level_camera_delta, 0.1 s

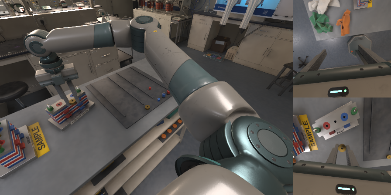R -339 412 424, 1 100 -1, 89 0 46, 29. L -501 190 -102, 1 100 0, 73 0 69, 128. Base. Head -43 42. Camera 570, 0 68 74, 100 0 0

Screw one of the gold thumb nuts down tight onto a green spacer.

R434489488501467501486 L500500500500500500500 B500500500 E501500
